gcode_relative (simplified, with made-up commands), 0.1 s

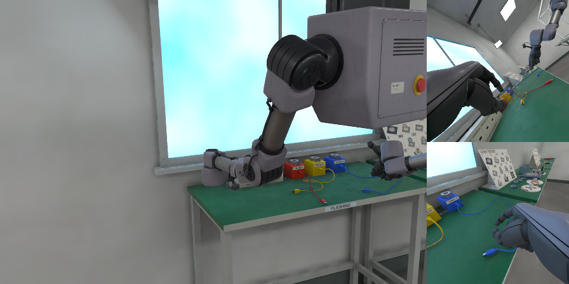R 317 -512 68, 61 3 -79, 3 -100 -1, 0, tips 24 57 116, 24 88 126, 5 36 72, -11 32 67, -26 32 62. L 512 -81 115, 5 -79 -62, 11 62 -78, 9, tips 15 -29 124, 22 -63 126, 5 -43 74, -11 -40 66, -27 -38 60. Base. Camera -561 845 555, 82 -54 -21, -56 -83 -4

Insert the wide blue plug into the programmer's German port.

T2 G91 G1 X0.0 Y0.0 Z0.0 A0.0 B0.0 C0.0 S9.2
M100 (base) 2.1 3.5 -0.4
